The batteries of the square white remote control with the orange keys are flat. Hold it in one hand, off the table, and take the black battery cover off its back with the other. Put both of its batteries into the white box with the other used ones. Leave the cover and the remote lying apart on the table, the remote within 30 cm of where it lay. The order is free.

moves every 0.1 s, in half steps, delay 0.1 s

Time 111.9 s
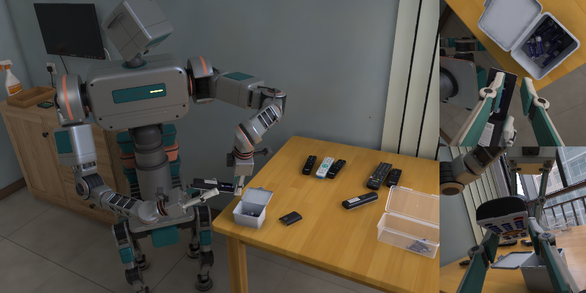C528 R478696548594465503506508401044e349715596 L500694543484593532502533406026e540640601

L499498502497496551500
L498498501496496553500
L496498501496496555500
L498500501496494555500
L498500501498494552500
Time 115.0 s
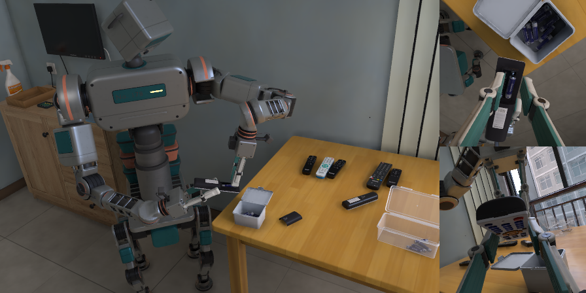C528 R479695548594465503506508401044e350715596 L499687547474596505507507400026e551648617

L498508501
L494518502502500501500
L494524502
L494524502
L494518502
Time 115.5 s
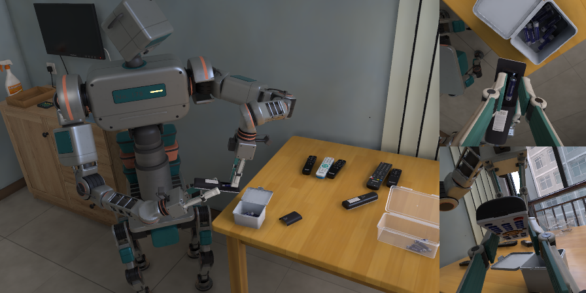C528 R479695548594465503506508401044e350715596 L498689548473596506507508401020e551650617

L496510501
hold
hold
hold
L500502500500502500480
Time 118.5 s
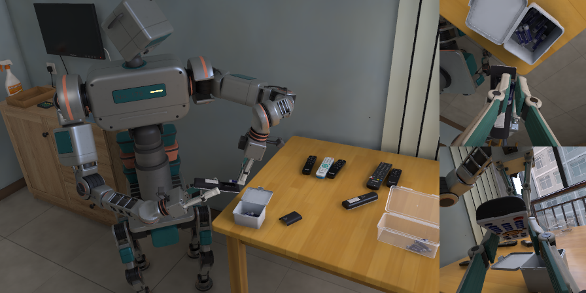C528 R479695548594465503506508401044e350715596 L506687543466593511490508401009e551645615

L535590478494526516500
L525570485496518509500
L514544492497510505500
L507522496
hold
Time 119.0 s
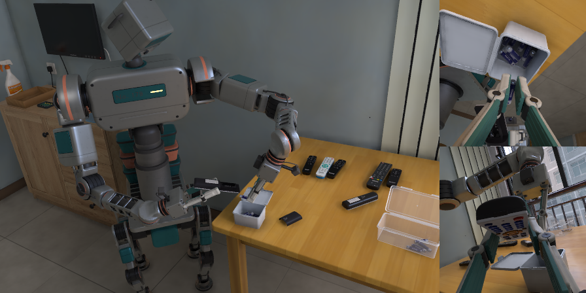C528 R479695548594465503506508401044e350715596 L513703539457589516472504404009e548650613

hold
hold
hold
L498516499
L498532499
L498548499
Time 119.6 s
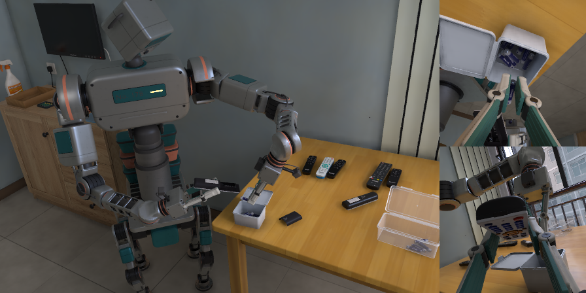C528 R479695548594465503506508401044e350715596 L514704539457589515471503404009e548651613

L498554501
L498554501
L498554501
L500546500
L500536500
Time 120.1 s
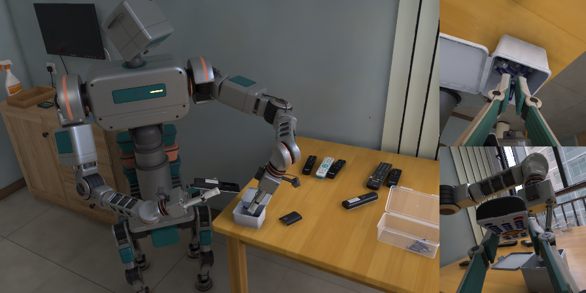C528 R479695548594465503506508401044e350715596 L513714539457589516471503404009e547655613

L500522500
hold
hold
hold
hold
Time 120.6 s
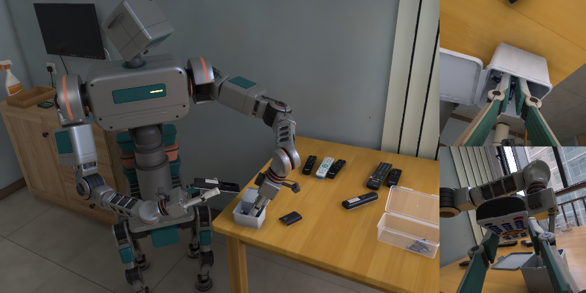C528 R479695548594465503506508401044e350715596 L513719539457589516471503404009e546658613

R499500504492498500500 L500500500500500500517
R496498507481498499500
R490498515464494497500
R485498523448492493500 L500496500
R483496530437488490500 L500480500
R482496532432486488500 L500456500
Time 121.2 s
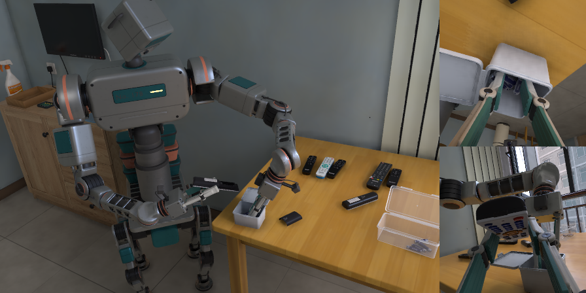C528 R478695550593465511509492401044e349714593 L513719539457589516471503404026e546658613

R480496532429486484500 L501422502499502502500
R480496532429486482500 L497398505497506505500
R480494534430486478500 L491394519491516513500
R483494536431486475500 L485404535484526523500e528480536
R483494536432486473500 L477424554471540537500
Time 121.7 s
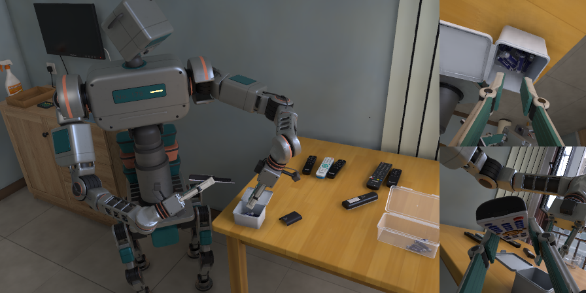C528 R474694557587466535513447416044e350709584 L513704539455588515469500405026e549651614

R485492537434484470500 L473442568463550547500
R486492539435484468500 L469452577455556554500
R488490539437484466500 L468456581449558556500
R488490541438484463500 L469456583445558557500
R489490542439482461500 L470456587443556555500
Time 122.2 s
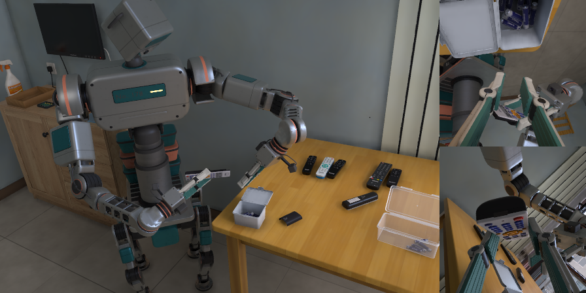C528 R471693564576471558506414449044e354702576 L507692552436576512445466424026e556654628

R489490542441482458500 L472456588441556556500
R489490542442480456500 L474456588439554556500
R489488542444480455500 L477454589436552555500
R491490542449480456500e533448460 L478456587438548554500
R493490535458482462500e525450464 L481462576444540546500
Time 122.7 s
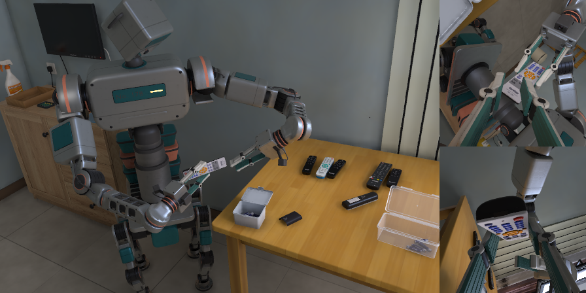C528 R469691573560479577483402486044e361694570 L502684569416553514446422469026e561656644

R494494524471486471500e521458471 L485470560457530539500
R498496515483492482500 L492480538471520524500
hold
hold
hold
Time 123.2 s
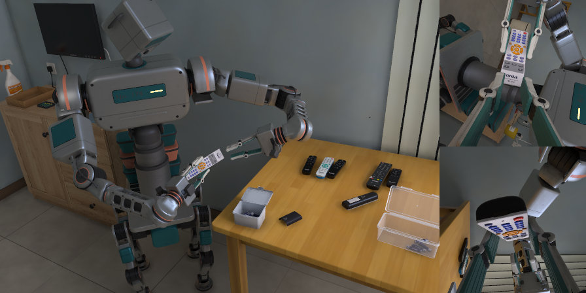C528 R468690578550484585465406503044e364687565 L499678580409537518463407503026e563657652

R500500500
hold
L500500500500500500540
hold
hold
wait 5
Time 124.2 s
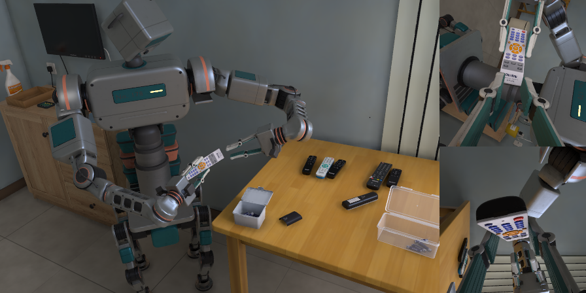C528 R468690578550485585464407504044e364687565 L499678580409536519464407504027e563657652

hold
hold
L498502501
L484508502
L469514507502502499500
L447522510
